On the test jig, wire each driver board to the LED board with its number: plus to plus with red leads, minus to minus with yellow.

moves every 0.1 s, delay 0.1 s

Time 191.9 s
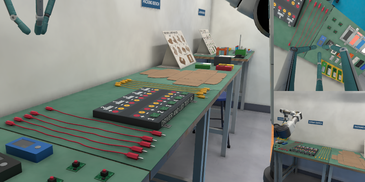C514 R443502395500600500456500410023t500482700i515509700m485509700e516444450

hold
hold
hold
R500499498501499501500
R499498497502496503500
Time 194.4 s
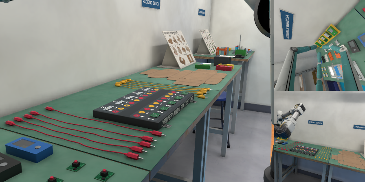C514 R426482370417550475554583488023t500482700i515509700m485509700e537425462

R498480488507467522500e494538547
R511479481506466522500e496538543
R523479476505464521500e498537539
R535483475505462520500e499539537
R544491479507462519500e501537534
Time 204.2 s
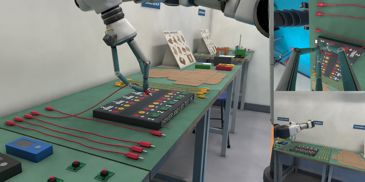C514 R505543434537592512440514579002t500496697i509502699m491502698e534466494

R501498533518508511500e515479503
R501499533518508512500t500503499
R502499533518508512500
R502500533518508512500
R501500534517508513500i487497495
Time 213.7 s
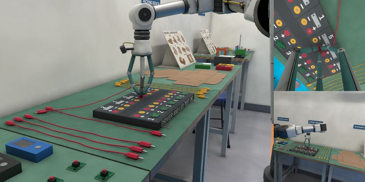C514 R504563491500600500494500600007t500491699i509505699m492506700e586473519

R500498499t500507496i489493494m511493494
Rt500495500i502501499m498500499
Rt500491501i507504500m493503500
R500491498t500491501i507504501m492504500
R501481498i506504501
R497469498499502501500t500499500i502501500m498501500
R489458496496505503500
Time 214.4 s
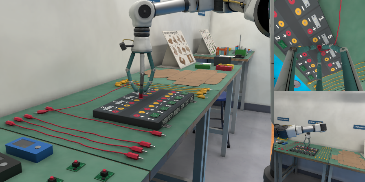C514 R503557491499600500495500600025t500481700i516509700m483509699e587471519

R475459493493510505500i499500500
R461471488491513507500m501500500e486494497
R450488485489516508500e477498496
R444500484488517509500
R443507484487517509500
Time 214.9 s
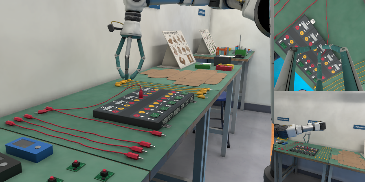C514 R485547485488598487514514598024t500482700i516509699m484509699e580469517

R444509484487516509500
R444509484486516508500
R444510484486516508500
R444510484485516507500
R444511484485516507500e472521493
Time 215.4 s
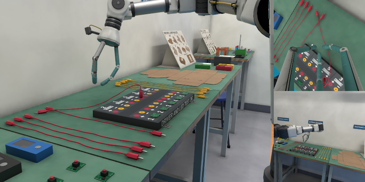C514 R458551478472592472534537586024t500482700i515509699m485509699e566476515

R444510484484516506500e471522491
R444511484484515506500
R444511483483514505500
R445515483483514505500
R450518484484513504500
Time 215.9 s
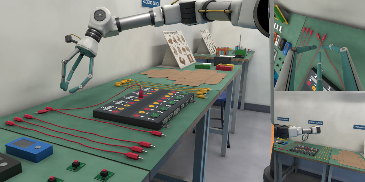C514 R431556471457580458548560564024t500482700i515509699m485509699e551487510

R460523486487511504500
R473523488491507503500
R485521491495504502500
R493514494
hold
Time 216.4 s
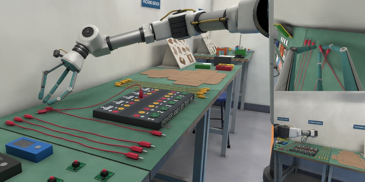C514 R418565466450572452552569550024t500482700i515509699m485509699e544499505

hold
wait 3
R502499499
hold
hold
hold
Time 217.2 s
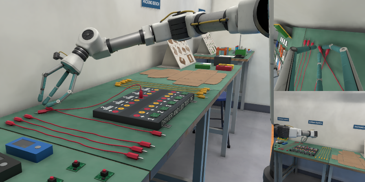C514 R418566466450572452552569550024t500482700i515509699m485509699e544499505

R498499495500505499500
R496500491501510499500
R493501487501515499500
R492501486501517499500
R492503485501518500500
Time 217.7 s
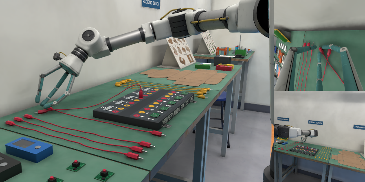C514 R416567463444573461560568541024t500482700i515509699m485509699e543495505

R492503485501519500500e490475493
R493505486500518501500e488474491
R494506488499516501500e487475489
R496509492499510501500
R498508496500505501500t500499500i501501500m499500500
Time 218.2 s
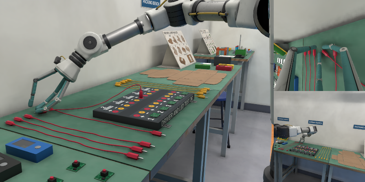C514 R412570459435572476568569525024t500482700i515509699m485509699e538484501

R503506499
R508502501500501500500
R512500502m499501500
R515500504
R516500504i501503501
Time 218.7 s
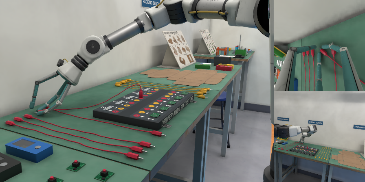C514 R415571460434572477568570524024t500481700i516506699m484509699e540482502

R515500505i502505501
R511500502i503507501
Ri503509501
Ri504510502
Ri504511502
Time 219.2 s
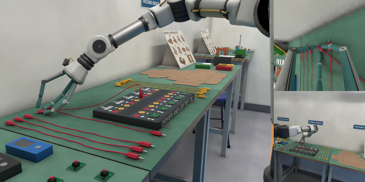C514 R418571461434572477568570524024t500481700i515505698m483509699e543481504

Ri504512502
Rt500501500i501508502
R501502500500499500500m501500500
R500503500i502508502
R500504500i502509502
R500506499t500503500i499505502m502499501
R500507499t500505500i497502501m504498500
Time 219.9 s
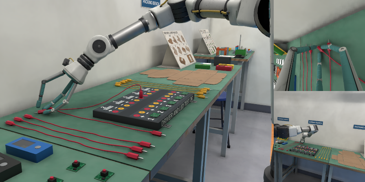C514 R418571462434572477567570524020t500483700i512504698m484509699e543482504

R500508498t500505500i497501501m504497500
Rt500505500i497502501m505498500
R501505498t500505500i501506502m500502500
Rt500505500
R501503499t500502499i496504500m504500499
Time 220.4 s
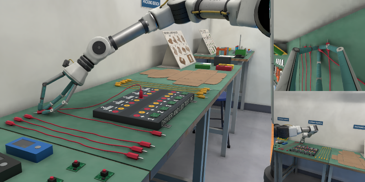C514 R418572462434572477567570524009t500490700i509499698m487505699e543483504

R501498499500499499500t500505497i491501498m511496497
R501492499t500505497i490501497
R500484498t500506498
R501478498t500505499i489498497m510497497
R501479498i491499497
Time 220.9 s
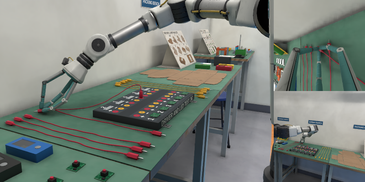C514 R418568462435572476568569525004t500494698i508501698m489504699e544481505

R501484498i491498497m509497497
R500490498
hold
hold
hold
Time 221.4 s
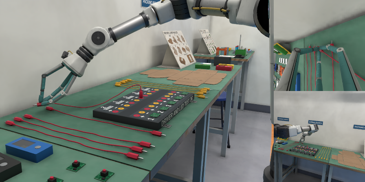C514 R418564462435572476568569525004t500494698i508501699m490504699e544478505

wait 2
R504486500497502498500
R508473503494504496500
R512461507490507492500
R517459509487508489500i491497497
R523462512486509487500
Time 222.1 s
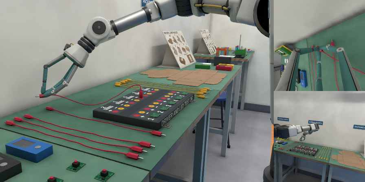C514 R422553464439575473575565512004t500494698i508501699m490504699e549474507

R529467516485510487500
R535475519486511487500e527490512
R538483521486511486500
R540490522486511486500
R541495523486511485500i490496496
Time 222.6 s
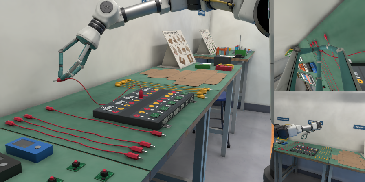C514 R438543472450579465586549485004t500494698i508501699m490504699e562470512

R541498523487511485500
R541499523488511485500
R541499523488511485500
R541498523488511484500m508498498
R541498523488511484500e522510508
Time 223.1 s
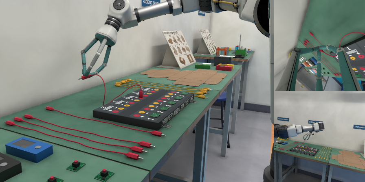C514 R457543482461581456590523462004t500494698i508501699m490504699e575471517

R541499523489511484500
R541500523490511483500
R541499523490511483500
R540498522490511483500e520512504
R541499523491511483500
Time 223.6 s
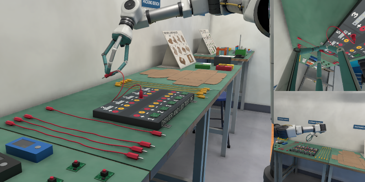C514 R478543493474581447582490444004t500494698i508501699m490504699e585475519

R541499523491511482500
R541499523492511482500m508497497
R541499522492511482500e515509502
R542499522492511482500e512510503
R542500521493511481500
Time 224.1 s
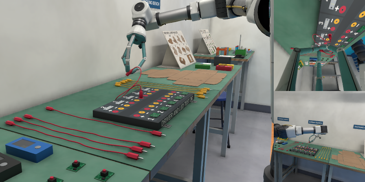C514 R498543504486579440564461434004t500494698i508501699m490504699e594479521

R541499521493510481500m507497498
R542499520494510481500
R543499520494510481500
R543499519494510481500
R543499519495510481500
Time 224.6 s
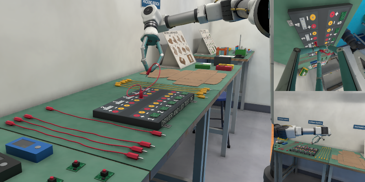C514 R516543512497575434541441431004t500494698i508501699m490504699e600481521

R542502518495510480500
R542505518496510480500
R539513516496509480500
R536521514496508481500
R525528510497506486500
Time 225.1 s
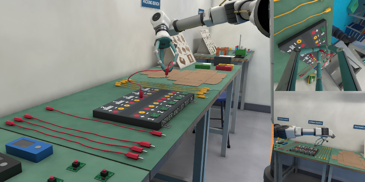C514 R535547520508569428510427432004t500494698i508501699m490504699e603483521

R514530505499503491500
R506526501
R502519498
R501510498
hold
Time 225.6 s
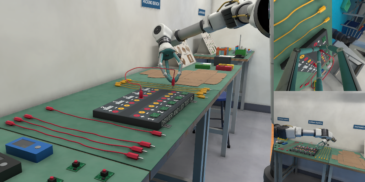C514 R539558521512567427502426433004t500494698i508501699m490504699e601487521

hold
Rm508498498
hold
R500498499500501500500
Rm508498497
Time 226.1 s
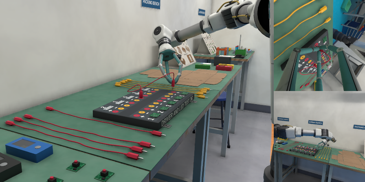C514 R538558521511567427502426433004t500494698i508501699m490504699e601487521

hold
hold
R501499494500500499500
R501499490501500498500m507498498
R501499489501500497500
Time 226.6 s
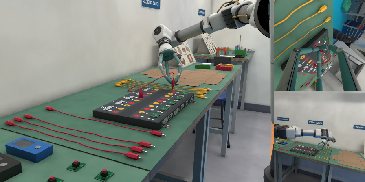C514 R538559520512567427501426433004t500494698i508501699m490504699e601487521

R501500490i490496496
R501502494500500498500
R501503496
R500503498
R500504498
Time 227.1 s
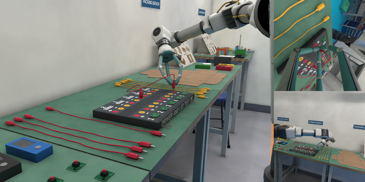C514 R539560518513567427499426432004t500494698i508500699m490504699e601487521

R500504498
R501504498
hold
R501501499
Rt500503498i489495495m509496497
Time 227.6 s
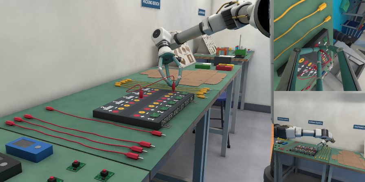C514 R539561518513567427499426432004t500495698i509501699m490504699e601487521

Rt500504498i487494494m510495496
Rt500505498i486493494m511495496
hold
hold
hold
R500501498
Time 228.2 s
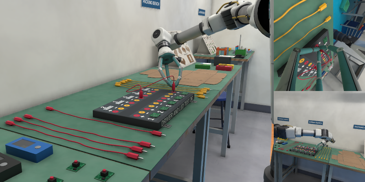C514 R539562518513567427499426432003t500495697i509500699m491504699e601488521

R500502499t500503499i487495495m509497497
R500504499t500504498i486494494m510496496e496508500
R501504499t500505498i485493493m512495496e498510500
Rt500507497i483491492m513494495
Ri482490492m514494495
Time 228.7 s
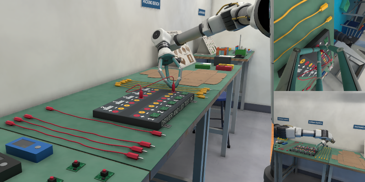C514 R539563518513567427499426433002t500497696i509501699m491504698e601490521

hold
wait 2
Rm513494495
Rt500504499i487493495m509496497
R500499498t500501499i496498498m503499499
R500497497t500499500i501500500m499500500
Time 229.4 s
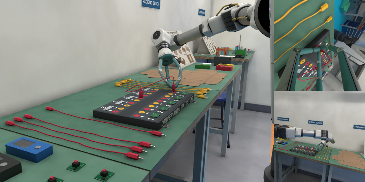C514 R539563518513567427499426432002t500497696i509501699m491504698e601490521

R501496497t500499500i501501500m499501500
R501496497502500500500t500498500i502501500m498501500
R501495496506500501500t500497500i502502500m498502500
R501495494511500503500t500496500i503502500m497502500
R502494493516500504500t500495501i503503500
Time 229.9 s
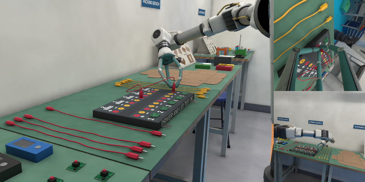C514 R538563518513570430500429429008t500494696i512502699m489505698e604488521

R502495492519500504500t500497501m499501500
R501495492520500503500t500498501
R501495492520500504500t500497501i500502500
R501495492520500504500t500496502i500502501m499501501
R502496492520500504500t500496502i500502501
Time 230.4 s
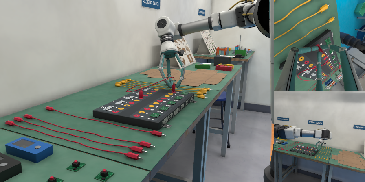C514 R539562516509588453503453412015t500488698i514506699m487507698e617487519

R502496492520500504500t500497501i500502501m499501501
R502497492519500504500
R501496492519500504500t500499500i500501500
R501497492519500504500t500503500i496498500m503499500
R501496492518500504500t500505500i495497500m505498500
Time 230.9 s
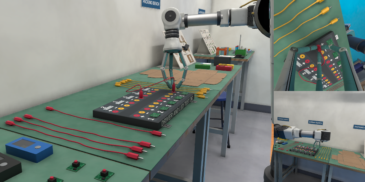C514 R539562515503599485505485401018t500485699i514508700m486508700e626488517

R501497493516500503500i495497500
R501497495510500502500t500500501i495497500m504497500
Rt500499500i498499499m504497500
Rm505497500
Rt500511496i487493494m511494495
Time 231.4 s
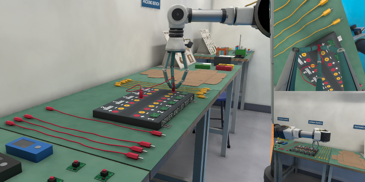C514 R539561515500600500505500400011t500486700i510505700m491505700e628488516

R501499500t500524491i471484486m527485486
R501500500t500529488i464480481m533481481
R501501500
R501503499i466480481
R501505500
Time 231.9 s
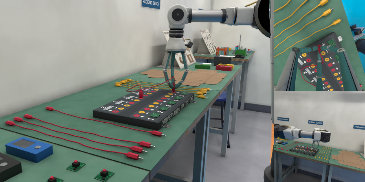C514 R539562515500600500505500400006t500490699i508505699m493505699e628489516

R501508500t500529487i462478478m536479478
R502510500t500533484i458475474m540476474
R502511500t500536482i454473470m544474471
R502511501
R502511501m543474471
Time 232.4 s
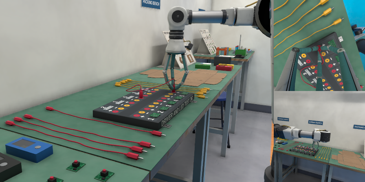C514 R539563515499600500505500400005t500491698i508505699m493505699e628489516

R502511501500500499500
hold
hold
R502505499t500532485i457474474m540475475
R501501498t500528488i462477478m536478479
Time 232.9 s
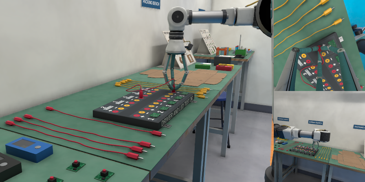C514 R539563515499600500505500400005t500492697i508506699m493506698e628489516

R501498498t500525489i466479481m532480482
R501496498t500523491i468480483m530481484
R501495498t500522491i470482484m528483485
Rt500518493i474484487m524485488
Rt500514495i480487491m518489491
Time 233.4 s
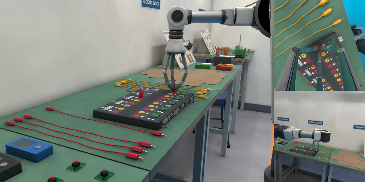C514 R539563515500600499505499400006t500491698i508506699m492505699e628489516

Ri480488492m518489492
Rt500514495i481488491
Ri481488491m517489492
R500497498
R500496498t500513495
R499495498
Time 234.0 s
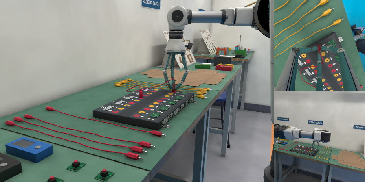C514 R539563515500600500505500400007t500490699i508506700m492505699e628489516

hold
Rt500514495i480488491m518489492
Rt500516494i478486489m520488490
Rt500518493i476485488m523486489
Rt500519493i474484487m524486488
R500496498t500517493i477486488m522487489
R500497498t500508497i487492494m511493494
Rt500497500i501500498m498501499
R500496498t500492501i507503500m492504500
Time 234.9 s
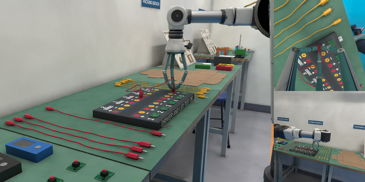C514 R539563515500600500505500400009t500489699i509506700m492505699e628489516

R500491498t500492501i508504500m492504501
R501482498
R497470497501499501500t500499500i502501500m498501500
R490457492502496502500
R478456484503493504500e485486505
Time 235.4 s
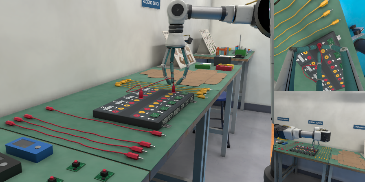C514 R537553514499600501507501400024t500481700i516509699m484509699e627487517

R464467475504490506500i499500500
R453483468505488508500
R447496465505486508500
R446502464506486508500
R446505464506486508500
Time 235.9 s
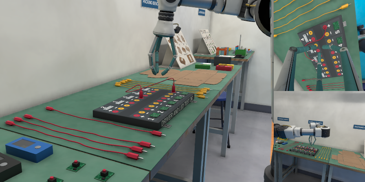C514 R516545502488599507525510404024t500482699i515509699m484509699e610479520

R446505465507487509500
R446506465507487509500
R447506464507487509500
R447506464508487508500
R447506464508486508500
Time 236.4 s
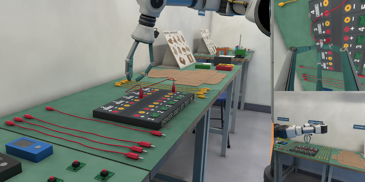C514 R491548488474595514542525412024t500482699i515509699m484509699e587474519

R446505465509487508500
R446506465509487507500
R446506465509487507500
R446506464510487507500e446469473
R447506464510488507500e447470469
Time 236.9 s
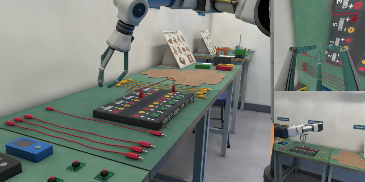C514 R462552471459589521556543429024t500482699i515509699m484509699e561471512

R447504465511488507500e448476466
R447507465511489506500
R446506466511489507500
R446506465511489507500
R447507465512489506500
